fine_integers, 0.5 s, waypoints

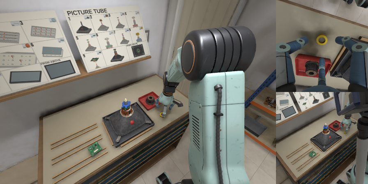R 360 -236 72, 0 0 -100, 26 96 0, 76, tips 0 -46 147, 39 23 147, -40 23 147. Base. Camera 47 165 662, 63 -40 -67, -54 -84 0
36005,-23576,7203,-4173,-31121,-40,7560,0,-4611,14683,3932,2269,14709,-3988,2272,14689,0,0,0

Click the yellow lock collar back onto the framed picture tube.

35996,-23565,5759,-4181,-31130,-28,6407,0,-4095,14639,3432,1969,14609,-3506,1979,14645,-5,2,0
